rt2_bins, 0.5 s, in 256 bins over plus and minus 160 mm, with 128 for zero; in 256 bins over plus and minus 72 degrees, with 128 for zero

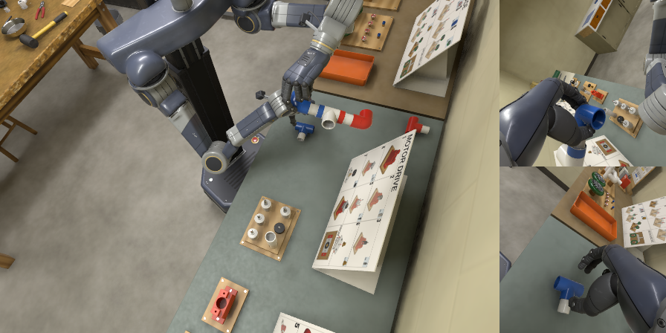R 364 129 101, 2 1 -100, -26 97 0, 52, tips 15 13 125, 24 80 125, 6 81 126, -10 40 66, -22 39 60. L 501 -8 409, 20 -29 -94, 17 95 -26, 25, tips 16 -24 124, 23 -64 125, 5 -63 125, -10 -43 56, -22 -42 51. Base. Camera 886 -389 1072, -45 22 -87, 68 72 -16

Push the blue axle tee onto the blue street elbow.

0 125 133 111 127 130 128 116 128 128 128 128 128 128 128 128 128 128 128 128 128 128 128 128 128 128 128 128 128 228 127 129 128 128 128 128 128 128 128 128 128 128 128 128 128 128 128 128
